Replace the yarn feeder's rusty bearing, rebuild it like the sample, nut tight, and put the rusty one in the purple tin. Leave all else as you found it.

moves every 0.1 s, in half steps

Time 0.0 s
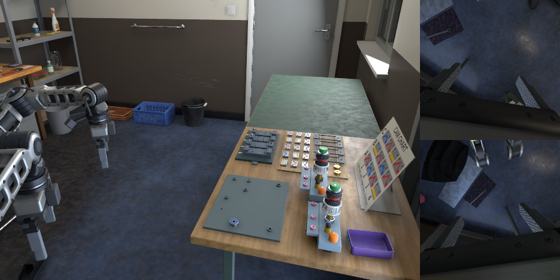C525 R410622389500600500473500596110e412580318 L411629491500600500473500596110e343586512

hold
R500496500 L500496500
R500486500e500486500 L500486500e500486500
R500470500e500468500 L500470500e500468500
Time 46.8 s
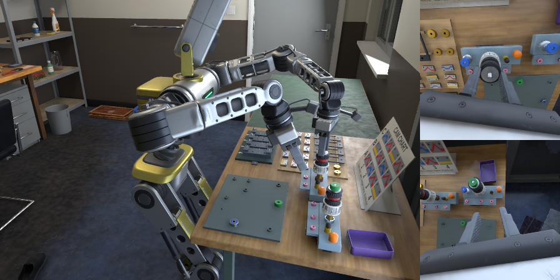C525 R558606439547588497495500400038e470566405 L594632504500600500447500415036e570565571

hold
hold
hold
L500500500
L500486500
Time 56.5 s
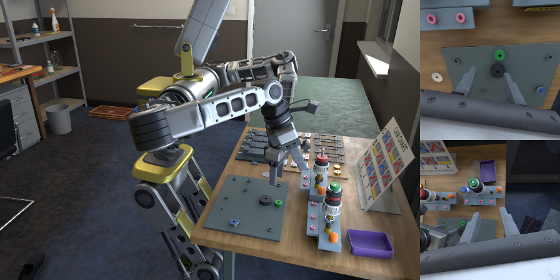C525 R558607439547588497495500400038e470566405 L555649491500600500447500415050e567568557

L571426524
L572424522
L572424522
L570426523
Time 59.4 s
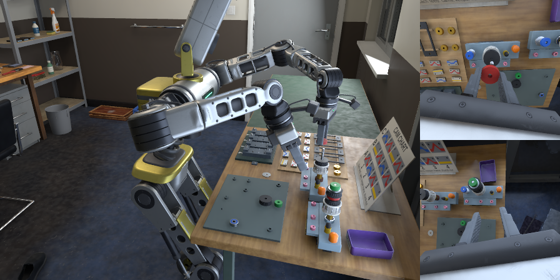C525 R558607438547588497495500400038e470566405 L591622506501600500447501415033e569561574

L449502550
L445532555
L450562549
L456584543
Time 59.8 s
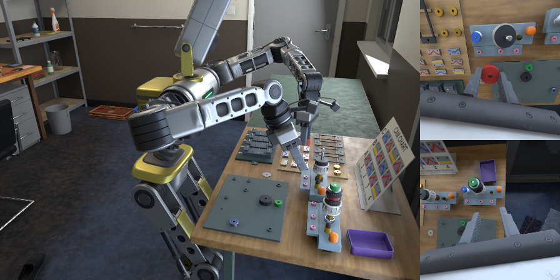C525 R558606439547588498495500400038e470566405 L581631517501600500447501415033e569560586

L460592541e507526531
L460594541e507528526
L457596541e507534524
L459596540e508540521
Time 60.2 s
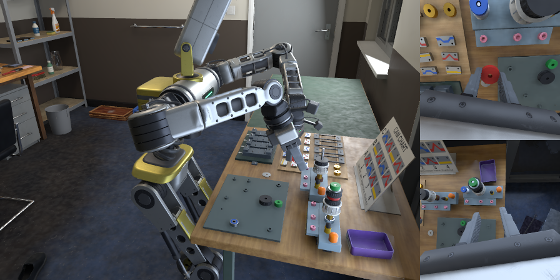C525 R558607439547588497495500400038e470566405 L572652526501600500447501415033e571567592

L461596540e508540516
L468590532498500501500e507540507
L479580520e507540496
L489560509
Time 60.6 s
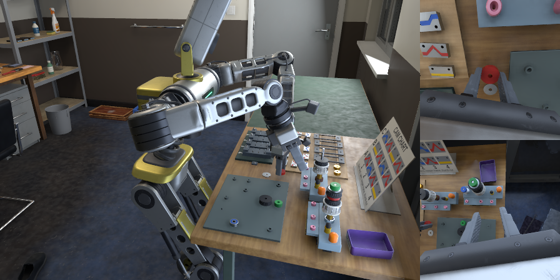C525 R558606439547588497495500400038e470566405 L566668532500600500447500415033e572576593

L498536504
L501516502
L502506499
hold
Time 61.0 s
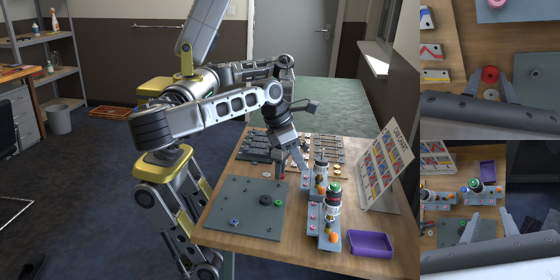C525 R558606439547588497495500400038e470566405 L566673532500600500447500415033e573579592

hold
L500500500
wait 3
L500500500500500500513
hold
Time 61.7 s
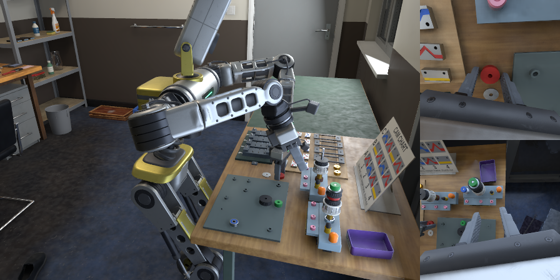C525 R558607438547588497495500400038e470566405 L566673532500600500447500415044e573579592

hold
hold
L500494500
L502478499
L502454496
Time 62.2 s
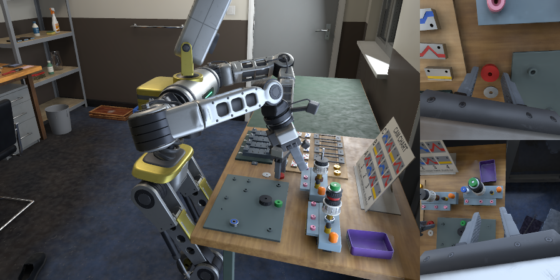C525 R558607438547588497495500400038e470566405 L566671532500600500447500415046e573578593

L508424490
L519404481500500500503
L532402468
L542404458501500502503
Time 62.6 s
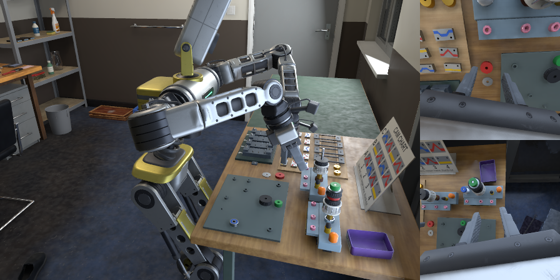C525 R558606439547588497495500400038e470566405 L571650527500600499447500415052e571569595

L544406454e493458469
L546404456
L547404455
L548414452500500500504
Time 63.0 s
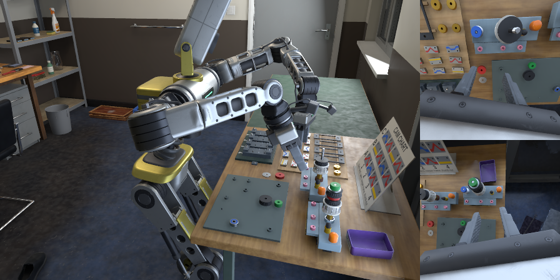C525 R558606439547588497495500400038e470566405 L580632518500600500447500415052e569561588

L554434446
L557458444
L553488449
L542516458
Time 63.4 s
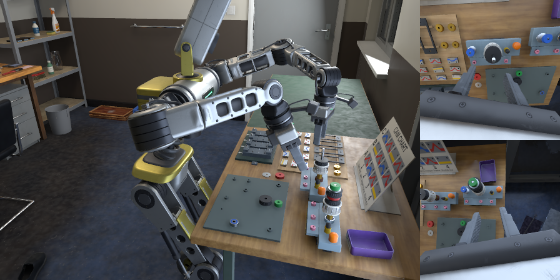C525 R558607438547588497495500400038e470566405 L592623506499600500447500415056e569560575

L525548475
L511570491
L503578498
L500570500
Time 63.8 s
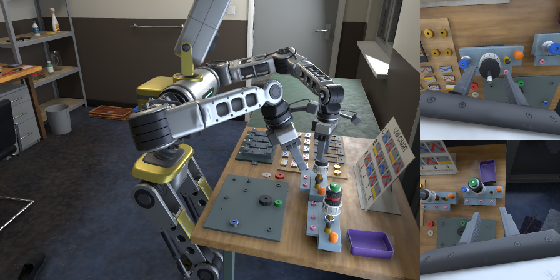C525 R558606439547588497495500400038e470566405 L594637504499600500447500415056e571568571

L500546500
L500524500
hold
hold
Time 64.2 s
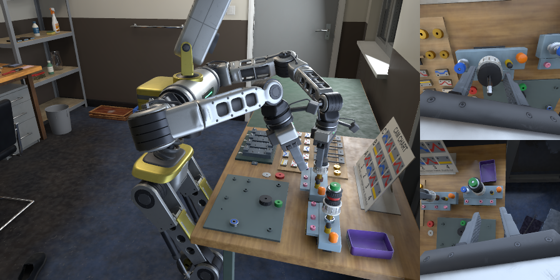C525 R558607438547588497495500400038e470566405 L594642504500600500447500415056e571571570

hold
L501500502500500500477
hold
hold
hold
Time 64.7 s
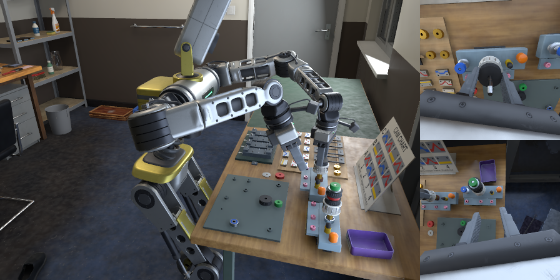C525 R558607438547588497495500400038e470566405 L594642504500600500447500415041e571571570

L500494500
L500478500
L500452500
L500422500
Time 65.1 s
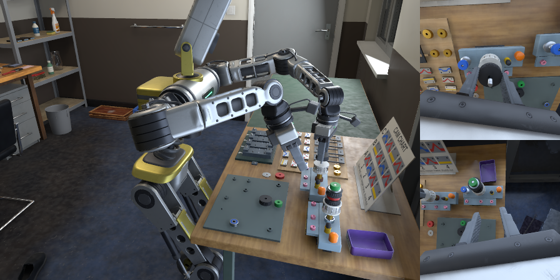C525 R558607438547588497495500400038e470566405 L594635504500600500447500415041e571569571

L494412499
L485428498e487458501
L465456496
L436484492
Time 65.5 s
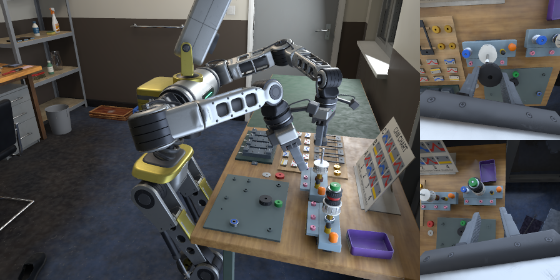C525 R558607438547588497495500400038e470566405 L589622503500600500447500415041e568560572

L416510488
L408540488
L411560489
L411572489
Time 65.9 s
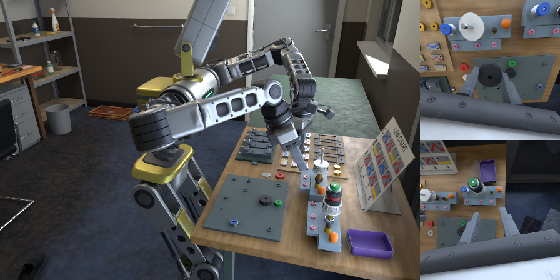C525 R558606439547588497495500400038e470566405 L570631501500600500447500415041e568559571

L413574488
L414576490
L414576490
L414576490
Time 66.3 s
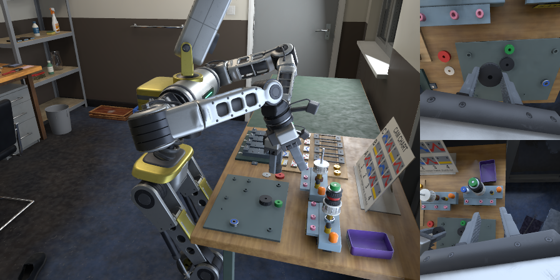C525 R558606439547588497495500400038e470566405 L551647498500600500447500415041e568564564

L416574488
L418574489
L429572492e482528440
L452570494
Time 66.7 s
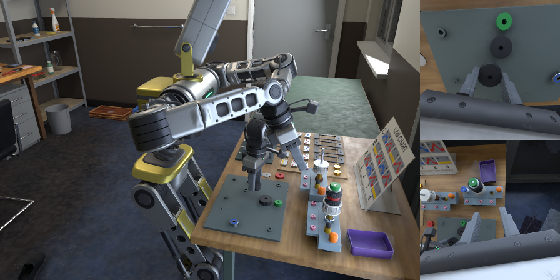C525 R558607438547588497495500400038e470566405 L536661496500600500447500415041e565570552

L475560497
L493540500
L500520500
L500508500
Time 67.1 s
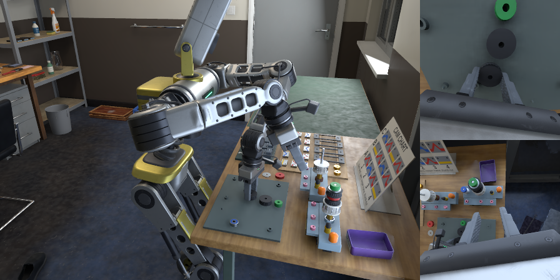C525 R558606439547588497495500400038e470566405 L533671496500600500447500415041e564575547

hold
hold
L500502500500500500512
hold
hold
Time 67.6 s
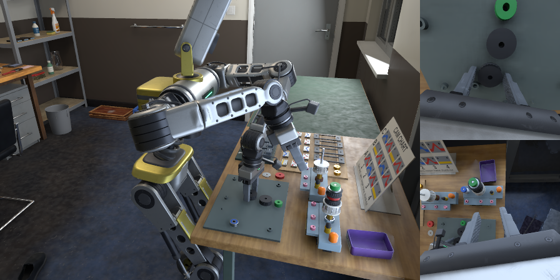C525 R558607438547588497495500400038e470566405 L533671496500600500447500415053e564575547

hold
L500492500
L500478500
L507460500
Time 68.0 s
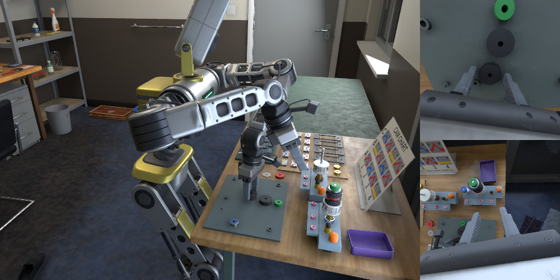C525 R558607438547588497495500400038e470566405 L533668496500600500447500415053e564574548

L518440503
L535426504500498500503
L558426507
L576430510
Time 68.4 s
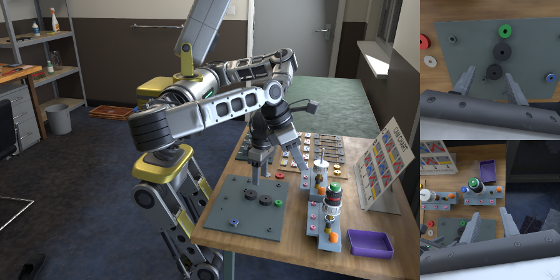C525 R558606438547588497495500400038e470566405 L543653497500600500448500415056e566566556

L584432512
L586432510500500500504
L584432512
L583432510
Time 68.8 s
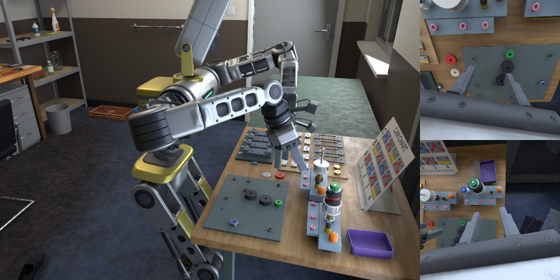C525 R558607438547588497495500400038e470566405 L561638500499600500448499415060e568562567

L583432510
L586434510502500499503
L589438511
L589452511
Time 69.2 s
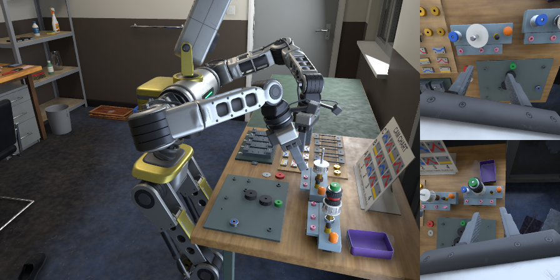C525 R558606438547588497495500400038e470566405 L577626502500600500448500415063e568559572

L587472512
L576498510
L553520505
L530546503
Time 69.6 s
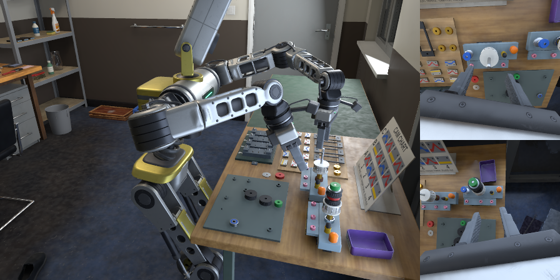C525 R558607438547588497495500400038e470566405 L593625504499600500448500415063e569562571

L513574502499500498500e510530496
L503590501e510534496
L500584500
L500566500
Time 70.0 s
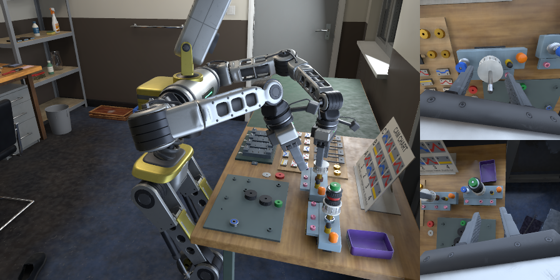C525 R558607439547588497495500400038e470566405 L594643504500600500448500415063e571570570

L500540500
L500520500
hold
L500502500
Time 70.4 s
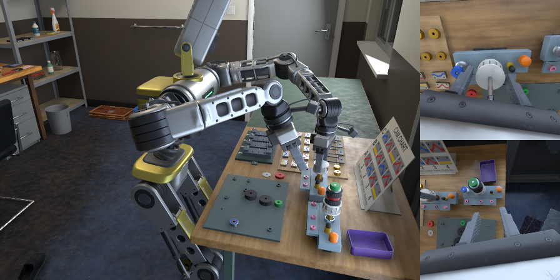C525 R558607439547588497495500400038e470566405 L594647504500600500448500415063e572573570

hold
hold
L500500500500500500476
hold
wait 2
